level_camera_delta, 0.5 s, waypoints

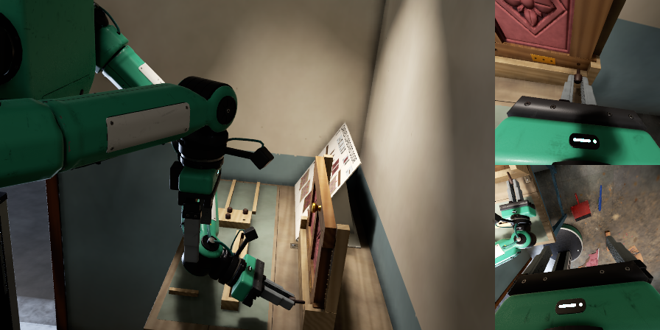R -48 381 687, 0 100 0, -8 0 -100, 110. L 133 640 890, 90 42 -9, -9 0 -100, 15. Base. Camera 1519, 3 35 93, 100 -7 0

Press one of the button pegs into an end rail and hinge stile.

R500500500 L501500501500500500485 B500500500
